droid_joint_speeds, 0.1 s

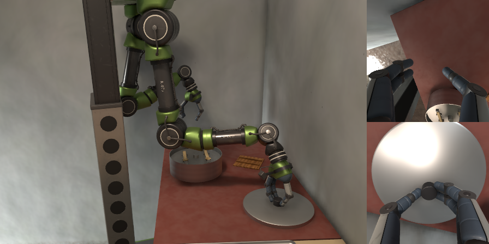R joints 25 -2 98 -32 -73 -123, 430 -448 835, 0 0 -100, -20 98 0, 23, tips 0 -20 145, 12 20 146, -12 21 146. L joints 12 -23 140 21 -95 139, 314 248 964, -14 11 -98, 81 -56 -18, 58, tips 0 38 145, 12 -37 147, -12 -37 147. Torso joints 691. Base. Camera -135 -1310 1448, 24 92 -30, 96 -26 -3

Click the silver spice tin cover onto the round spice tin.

[0.00, 0.00, 0.12, 0.02, -0.10, -0.06, 0.93, 0.000, 0.000, 0.000, 0.000, 0.000, 0.000, 0.000, 0.000, 0.000, 0.01, 0.00, 0.00, 0.00, 0.00, -0.01, 0.53, 0.000, 0.000, 0.000, 0.000, 0.000, 0.000, 0.000, 0.000, 0.000, 0.000, 0.000, 0.000, 0.00]
